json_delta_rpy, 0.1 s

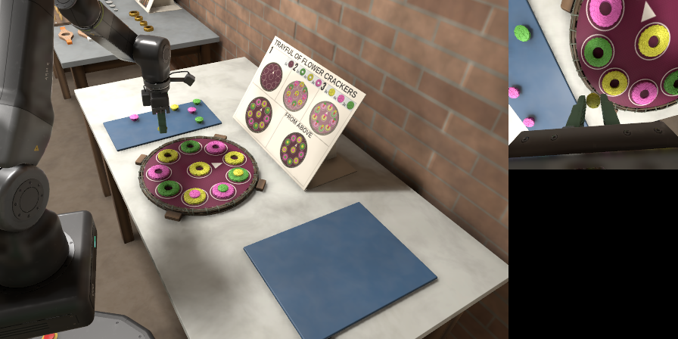R 361 399 91, 0 1 -100, -1 -100 -1, 24. Base. Camera 331 -606 739, 23 74 -63, 96 -26 4

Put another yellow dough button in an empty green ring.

{"arm": {"position": {"x": -1.2, "y": -24.5, "z": -0.2}, "grip": 0.21}}
